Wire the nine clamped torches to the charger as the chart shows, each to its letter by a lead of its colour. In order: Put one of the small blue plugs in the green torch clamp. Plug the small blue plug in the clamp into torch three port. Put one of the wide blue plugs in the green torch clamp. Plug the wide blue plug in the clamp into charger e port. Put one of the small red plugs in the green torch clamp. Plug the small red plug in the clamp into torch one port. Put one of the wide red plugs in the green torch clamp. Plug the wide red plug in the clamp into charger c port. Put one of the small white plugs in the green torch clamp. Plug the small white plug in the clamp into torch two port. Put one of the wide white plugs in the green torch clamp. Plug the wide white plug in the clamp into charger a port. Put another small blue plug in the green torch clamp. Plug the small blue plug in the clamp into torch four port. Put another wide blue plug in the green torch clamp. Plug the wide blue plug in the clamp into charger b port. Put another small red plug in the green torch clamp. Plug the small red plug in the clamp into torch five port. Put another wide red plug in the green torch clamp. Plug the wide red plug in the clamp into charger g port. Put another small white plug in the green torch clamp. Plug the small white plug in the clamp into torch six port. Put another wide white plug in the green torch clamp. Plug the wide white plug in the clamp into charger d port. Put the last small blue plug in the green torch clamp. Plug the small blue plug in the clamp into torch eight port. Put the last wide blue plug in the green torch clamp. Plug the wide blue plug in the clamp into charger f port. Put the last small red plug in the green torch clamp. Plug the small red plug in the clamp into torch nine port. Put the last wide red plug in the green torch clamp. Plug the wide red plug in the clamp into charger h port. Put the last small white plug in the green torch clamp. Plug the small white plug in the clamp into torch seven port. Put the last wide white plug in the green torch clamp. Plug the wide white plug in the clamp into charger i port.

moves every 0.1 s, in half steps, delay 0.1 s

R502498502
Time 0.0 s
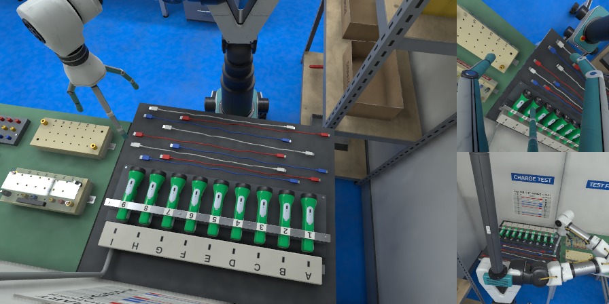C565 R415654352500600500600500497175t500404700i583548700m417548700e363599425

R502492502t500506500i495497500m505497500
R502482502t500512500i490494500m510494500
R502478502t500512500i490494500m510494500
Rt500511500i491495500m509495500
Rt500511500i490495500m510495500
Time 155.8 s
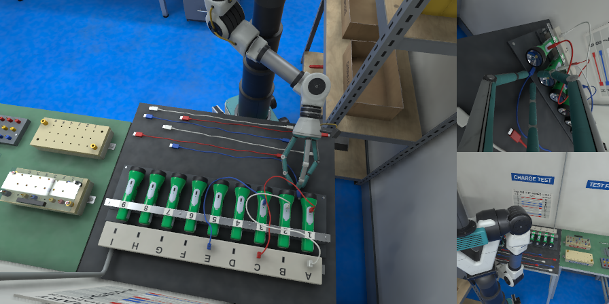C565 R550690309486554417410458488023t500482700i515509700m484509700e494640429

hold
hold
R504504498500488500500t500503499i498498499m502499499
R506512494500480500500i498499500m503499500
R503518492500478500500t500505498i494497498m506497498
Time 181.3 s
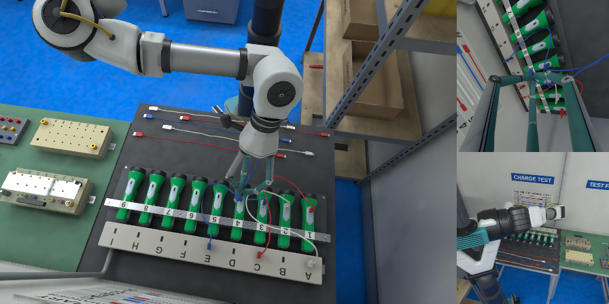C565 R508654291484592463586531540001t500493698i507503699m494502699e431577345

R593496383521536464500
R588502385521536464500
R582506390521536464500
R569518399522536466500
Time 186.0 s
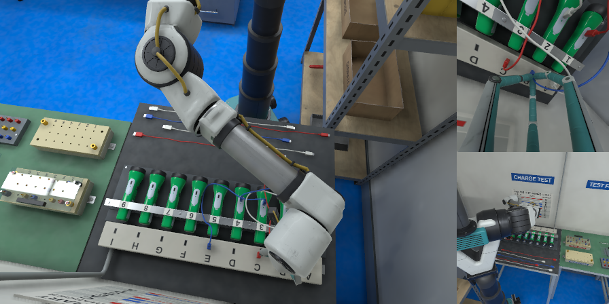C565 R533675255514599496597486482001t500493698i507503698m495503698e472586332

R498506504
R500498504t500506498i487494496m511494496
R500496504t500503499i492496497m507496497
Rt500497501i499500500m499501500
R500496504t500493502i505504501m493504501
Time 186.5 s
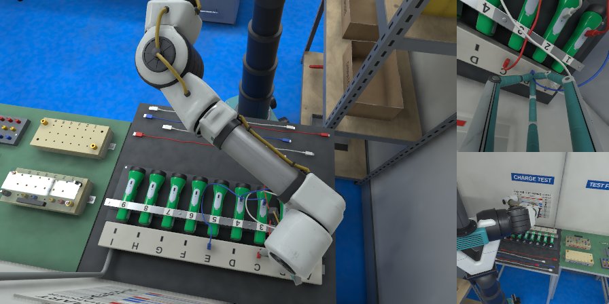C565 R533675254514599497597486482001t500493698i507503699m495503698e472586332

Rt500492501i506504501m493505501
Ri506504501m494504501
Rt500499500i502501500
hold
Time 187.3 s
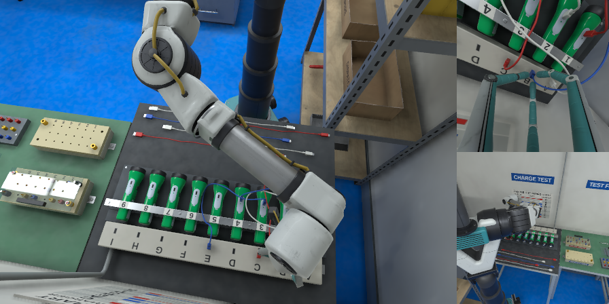C565 R532673255514599497597486482019t500484699i514508700m486508700e470586332

R486410529483504487500t500499500
R488420551485510483500
R490436575490516479500
R496462603500524476500
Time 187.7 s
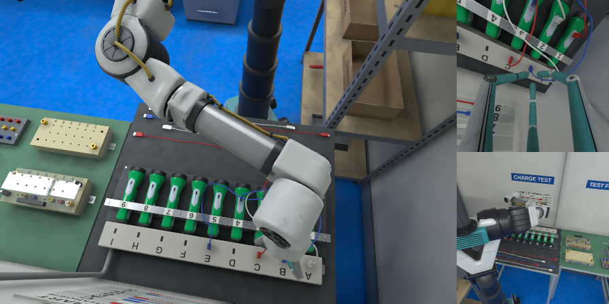C565 R531661258520597488596478481021t500483699i515508700m485509700e456583335

R499484622510530473500
R502500638516534473500
R505508644522534470500e404500561
R505514648524536470500
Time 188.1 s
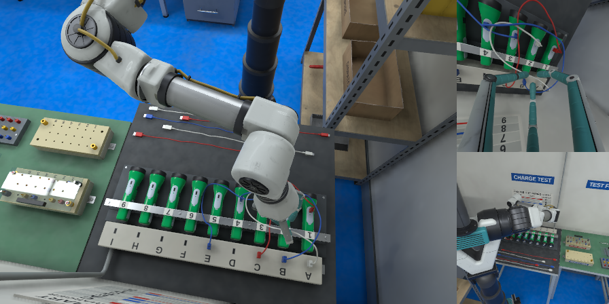C565 R531658277531594487587466465022t500483699i515508700m485509700e439584343

R505518648524536470500
R505524642524536470500
R504528636524536470500
R504536628524536470500
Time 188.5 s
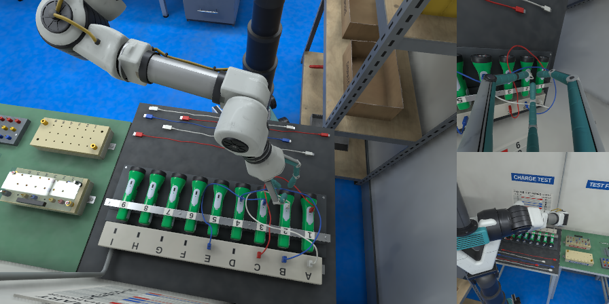C565 R533661299544590491572459445022t500483699i515508700m485509700e425584353

R503542622524536470500
R503546616524536470500
R502548612524536470500
R504552610522534472500
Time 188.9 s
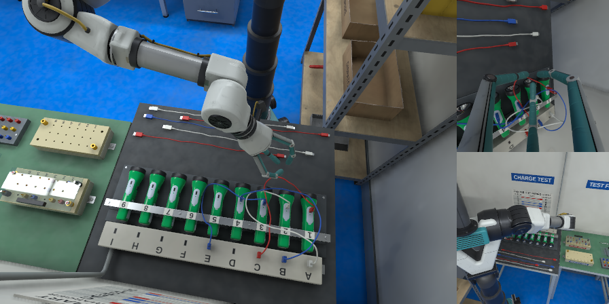C565 R534668319557582491550457425022t500483699i515508700m485509700e414585366

R506554604522534472500
R507558592520530474500
R508564576518528477500
R510572551514524479500
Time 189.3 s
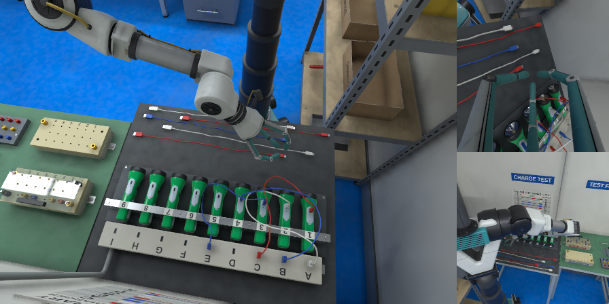C565 R535675333565575490532460414022t500483699i515508700m485509700e411588374

R511574533513520483500
R509558517507514489500
R505534510504508494500
hold
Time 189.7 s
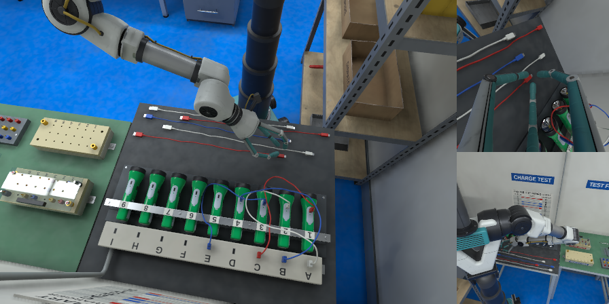C565 R537686337570570488520464409022t500483699i515508700m485509700e411596383

hold
R502498502
hold
hold
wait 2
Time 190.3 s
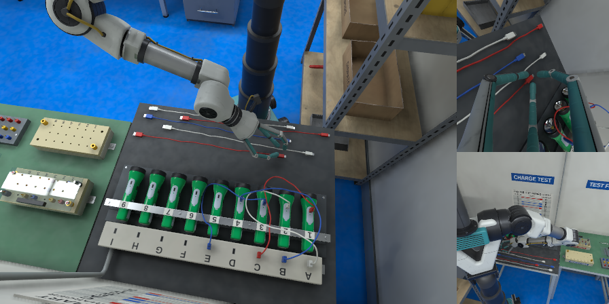C565 R537687337571569487519464409022t500483699i515508700m485509700e412597384

R502498502
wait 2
R508512493500498500500
R513524485500496500500
R515530485
R509528491
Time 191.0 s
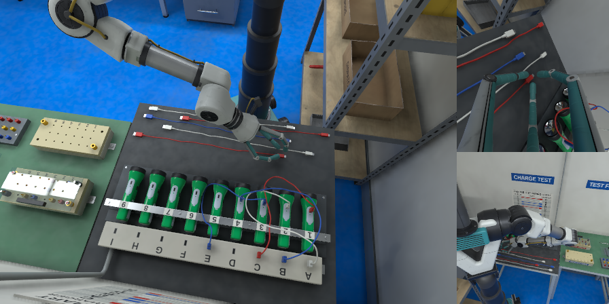C565 R538689336571569488520464409022t500483699i515508700m485509700e413598383

R504524500
R502518502
hold
R500510502500500502500
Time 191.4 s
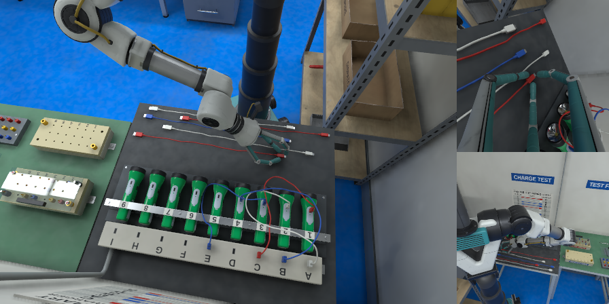C565 R539692335572569488520464409021t500484699i515508700m486509699e415600381

Rt500503501i495497500m504497500
hold
hold
Rt500503501i495497500m504497500
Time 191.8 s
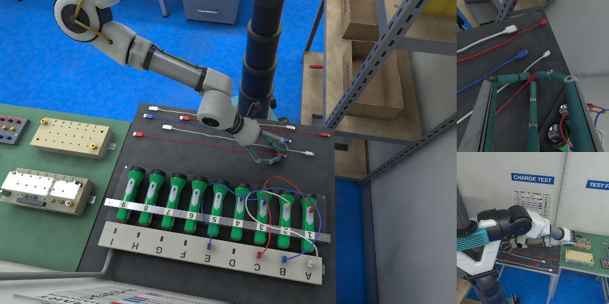C565 R539692336571569489520464409013t500487699i511506700m489508700e415600381

Rt500498501m500499500
Ri495497500
Ri495497500
Rt500502500i497499499m504497499
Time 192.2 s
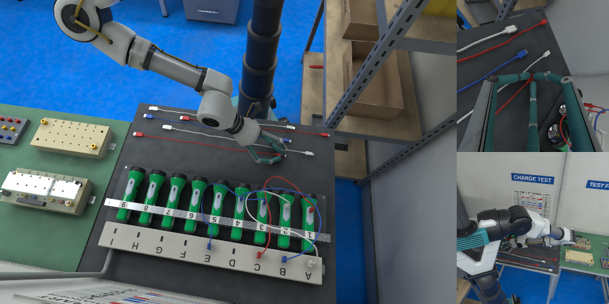C565 R539692336571569489520464409008t500487699i505502700m489507700e415600381

Rt500506498i494497496m509494496
Rt500507498i494497496m510494496
R502502498m508494497
R500492498m507493497
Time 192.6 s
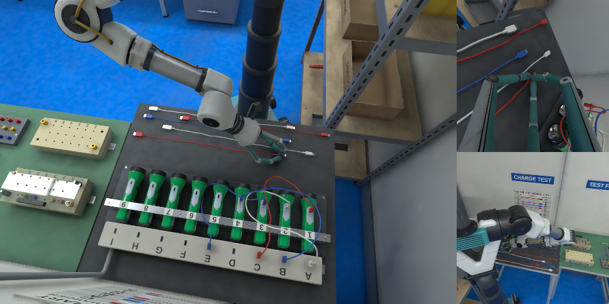C565 R539693336571569489520464409004t500489698i502501697m491507699e415600381

R500482498500508500500i496498499
R494470498500520500500i497498499
R488466501500534500500t500504499i500500501m504494498
R478468498498544500500
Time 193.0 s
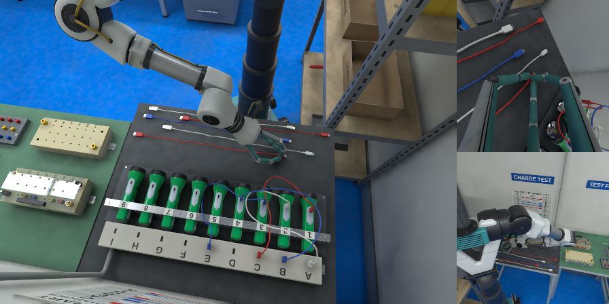C565 R538690335570570484513465407003t500488699i501501697m491507699e414602386

R469476492498550500500
R463482487498554500500t500505499i498499499m506493498
R459486483498554500500t500506498i498498498m507493497e522552633
R459488483498556500500i497498498m507492496e534552632
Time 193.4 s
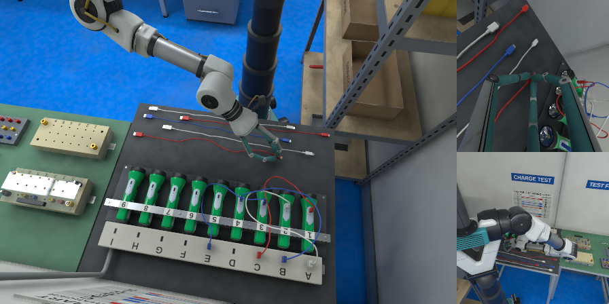C565 R534687332564570468492465407003t500488699i501501698m491507700e415608401

R459490483498554502500e548552629
R461492485500556502500i498499499e562554628
R461492483500556502500m506492497e573554623
R461492483500556500500e583550616
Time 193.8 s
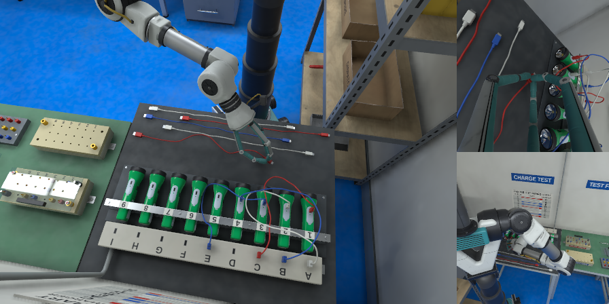C565 R526685328552570451466465413003t500488699i501500697m491507699e421616421

R461494483498554500500
R460496481498554500500
R460500481498554502500t500505499i500500501m505492498
R458504479500556502500t500504499i501500501m504493498
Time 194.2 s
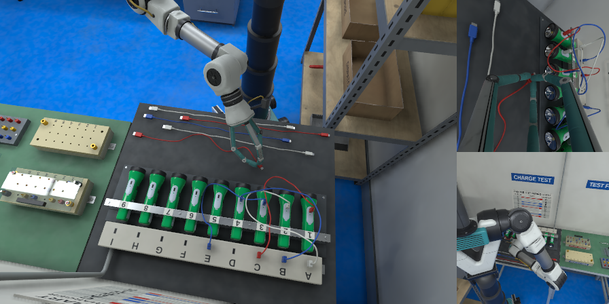C565 R519685324536570438442465426003t500488699i501500697m491507699e435624438

R458508479500556502500
R460508477500554500500t500505498e618532549
R462508477500554500500e617528535
R460508475500554502500e618524523
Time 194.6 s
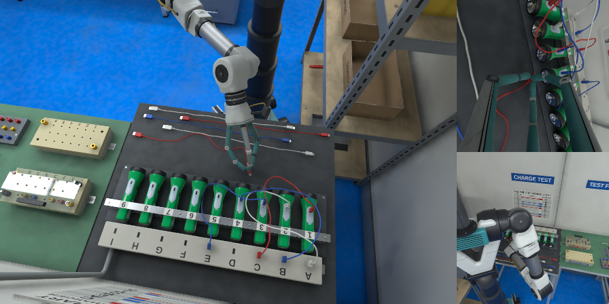C565 R511686320517570431423465446004t500488699i501500698m490506700e453630449

R460506475500554502500e621522513
R460508475500554502500e621518505
R468506478498546500500e598514497
hold
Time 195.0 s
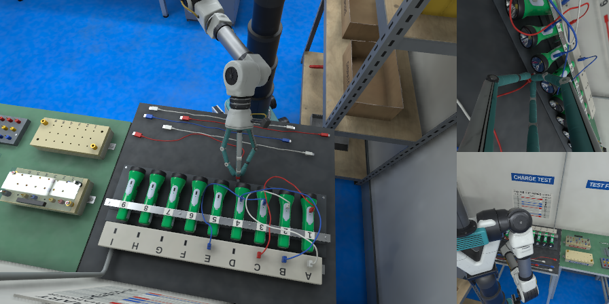C565 R503687316496570429411465470004t500488699i501500698m490506700e472634451

R492500495498516500500
R496500500500506502500
hold
hold
